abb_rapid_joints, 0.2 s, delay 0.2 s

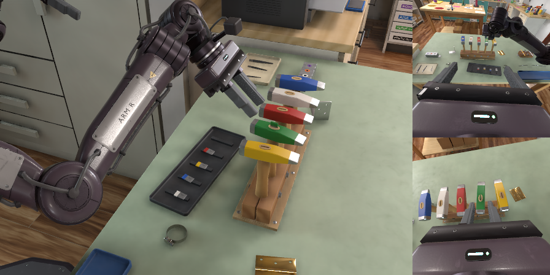R joints 50 17 -39 87 -7 -104 76, 673 -185 225, 52 -47 -71, -69 -72 -4, 30. L joints 16 44 22 145 -81 -5 -87, 432 141 345, 64 -67 -38, -72 -69 0, 110. Torso joints 708. Camera 366 -808 716, 24 73 -64, 94 -34 -3
T_ROB_R: MoveAbsJ [50.1,16.7,-38.8,86.9,-6.9,-103.6,76.1], vmax, fine, tool0;
T_ROB_R: g_MoveTo 29.7;
T_ROB_L: MoveAbsJ [16.4,43.7,21.6,144.5,-81.4,-4.8,-87.5], vmax, fine, tool0;
T_ROB_L: g_MoveTo 110.0;
Set_torso [707.7];

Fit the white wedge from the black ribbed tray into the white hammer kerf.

T_ROB_R: MoveAbsJ [26.8,20.2,-27.0,112.5,-8.8,-91.6,65.9], vmax, fine, tool0;
T_ROB_L: MoveAbsJ [16.4,43.7,21.4,144.4,-81.4,-4.9,-87.6], vmax, fine, tool0;
